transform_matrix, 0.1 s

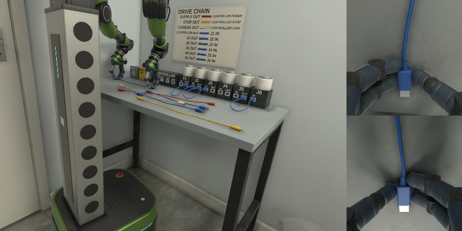R 328 77 837, 0 -5 -100, 99 17 -1, 12, tips 0 -17 146, 12 12 146, -12 14 147. L 270 398 837, -1 4 -100, -98 -18 0, 12, tips 0 16 145, 12 -11 146, -12 -14 146. Base. Camera -381 -884 1062, 65 69 -32, 74 -66 8
right matrix: -0.169 0.986 0.003 0.328 0.984 0.169 -0.050 0.077 -0.049 -0.006 -0.999 0.837; gripper: 0.012; thumb: 0.000 -0.017 0.146; index: 0.012 0.012 0.146; middle: -0.012 0.014 0.147
left matrix: 0.177 -0.984 -0.008 0.270 -0.983 -0.178 0.045 0.398 -0.045 0.000 -0.999 0.837; gripper: 0.012; thumb: 0.000 0.016 0.145; index: 0.012 -0.011 0.146; middle: -0.012 -0.014 0.146
base: 0.000 0.000 0.000

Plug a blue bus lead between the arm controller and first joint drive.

right matrix: -0.170 0.985 0.002 0.327 0.984 0.170 -0.053 0.076 -0.053 -0.007 -0.999 0.836; gripper: 0.000; thumb: 0.000 0.000 0.139; index: 0.012 0.004 0.142; middle: -0.012 0.001 0.142
left matrix: 0.178 -0.984 -0.009 0.269 -0.983 -0.178 0.046 0.398 -0.047 0.001 -0.999 0.835; gripper: 0.000; thumb: 0.000 0.000 0.139; index: 0.012 -0.002 0.142; middle: -0.012 -0.002 0.142
